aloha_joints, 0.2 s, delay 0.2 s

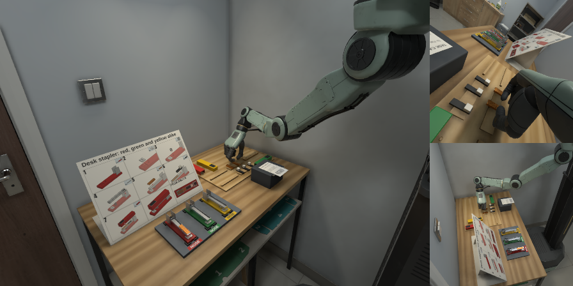R joints 27 42 48 34 -104 -110, 637 -166 816, 0 0 -100, 5 100 0, 6, tips 22 38 129, 24 75 131, 8 52 90, -13 49 80. Torso joints 647. Base. Camera -30 630 1383, 66 -63 -41, -70 -71 -2
[0.468, 0.729, 0.840, 0.601, -1.818, -1.917, 0.05, 0.022, 0.038, 0.129, 0.024, 0.075, 0.131, 0.008, 0.052, 0.090, -0.013, 0.049, 0.080, 0.647, 0.000, 0.000, 0.000]

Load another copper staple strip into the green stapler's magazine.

[0.468, 0.741, 0.770, 0.592, -1.775, -1.957, 0.05, 0.022, 0.038, 0.129, 0.024, 0.074, 0.131, 0.008, 0.052, 0.090, -0.013, 0.049, 0.079, 0.647, 0.000, 0.000, 0.000]
